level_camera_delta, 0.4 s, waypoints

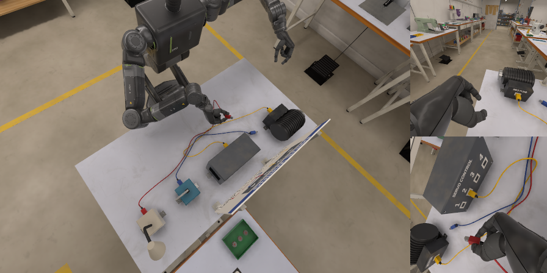R 176 816 432, 90 36 25, -15 80 -59, 3, tips 15 34 125, 16 59 126, 7 45 63, -10 43 56, -22 42 51. L 461 737 733, -19 79 -59, -95 0 30, 12, tips 15 -28 125, 15 -66 125, 6 -43 74, -10 -40 66, -21 -39 59. Base. Camera 928, 8 93 36, 100 -9 0

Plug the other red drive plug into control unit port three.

R443515397548526482497t501514495i502486495m500500500r500500500l501499500 L500500500500500500501t500500500i500500500m500500500r500500500l501500500 B500500500
